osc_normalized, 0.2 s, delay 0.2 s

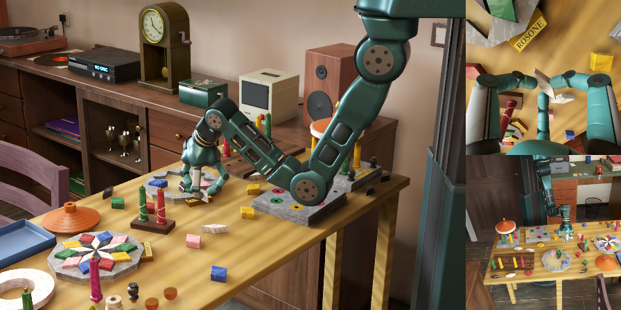R 479 -149 897, -1 0 -100, -78 62 1, 22, tips 0 -19 136, 17 10 136, -16 9 137. Base. Camera 326 1380 1615, 4 -93 -37, -100 -5 0

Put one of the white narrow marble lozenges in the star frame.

[0.113, -0.268, -0.005, 0.001, -0.003, -0.071, 0.91, 0.000, 0.000, 0.000, 0.000, 0.000, 0.000, 0.000, 0.000, 0.000, 0.000, 0.000, 0.000]
